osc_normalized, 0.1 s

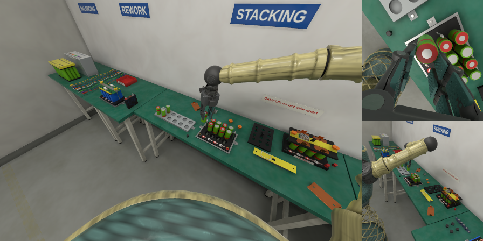R 672 -43 179, 1 1 -100, 32 -95 0, 31. Camera 131 13 644, 70 12 -70, 17 -99 0

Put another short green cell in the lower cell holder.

[-0.032, -0.055, -0.087, -0.006, 0.001, -0.037, 0.60]
